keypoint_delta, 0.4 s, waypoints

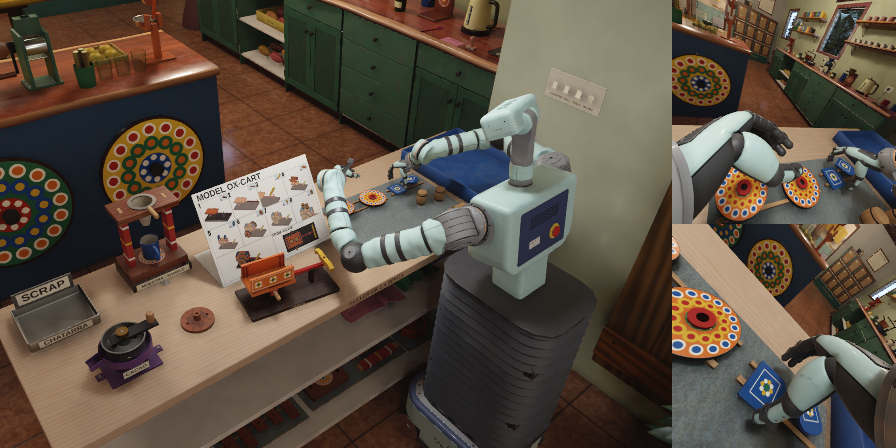R 287 1234 1927, 0 100 0, -61 0 79, 70, tips 13 -2 104, 18 80 105, 3 81 105. L 108 1103 1766, 77 42 48, 57 -11 -81, 21, tips 13 -22 104, 18 -56 105, 3 -56 105. Base. Camera 2088, 2 60 80, 100 -4 0

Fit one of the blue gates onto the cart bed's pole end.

R501501501503500497498500504t500500500 L501500501497500504502499496t500500500i500500500m500500500 B500500500
